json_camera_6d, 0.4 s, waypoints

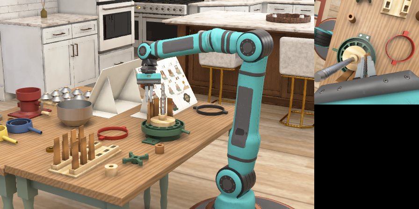R -37 -23 2316, 1 100 -5, -100 1 1, 6. Camera 798, 0 -96 -28
{"arm": {"position": [-0.037, -0.023, 2.316], "rotation": [-0.013, -0.051, -0.999, -1.000, 0.007, 0.013], "gripper": 0.006}}

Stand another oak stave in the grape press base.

{"arm": {"position": [-0.039, -0.013, 2.318], "rotation": [-0.011, -0.050, -0.999, -1.000, 0.001, 0.011], "gripper": 0.000}}
